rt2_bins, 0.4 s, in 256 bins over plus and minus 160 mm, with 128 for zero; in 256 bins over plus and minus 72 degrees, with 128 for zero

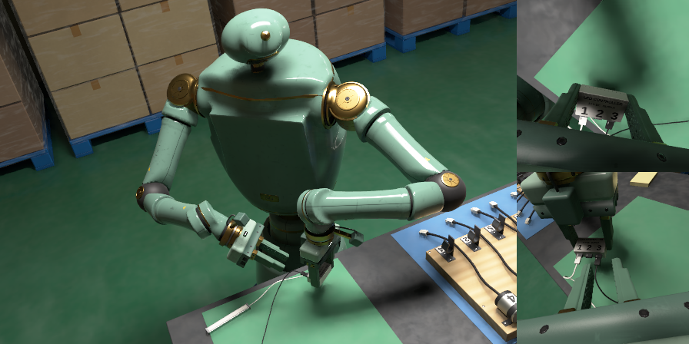R 430 153 111, -7 85 -52, 99 11 3, 26. L 402 243 69, 1 -4 -100, 98 -18 1, 59. Camera 1209 585 1011, -71 -41 -58, -40 91 -15

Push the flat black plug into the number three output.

0 147 66 145 128 128 128 195 143 93 115 128 129 82 141
